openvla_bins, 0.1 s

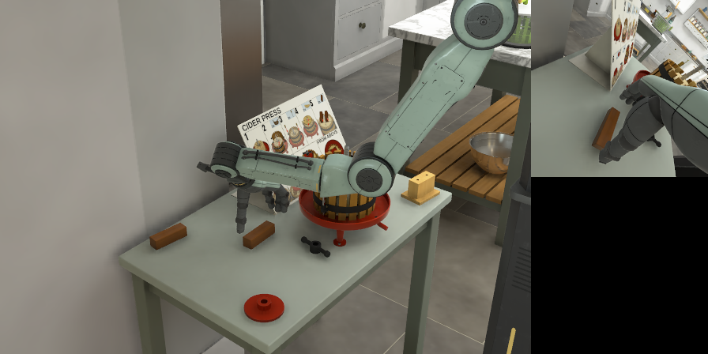R -21 102 1839, 2 86 50, 63 -40 66, 115, tips 20 -12 148, 27 124 149, 5 124 150, -16 124 145. Base. Camera 1072, -2 -87 -49

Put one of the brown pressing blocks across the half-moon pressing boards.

128 130 129 128 128 128 255 128 128 128 128 128 128 128 128 128 128 128 128 128 128 128
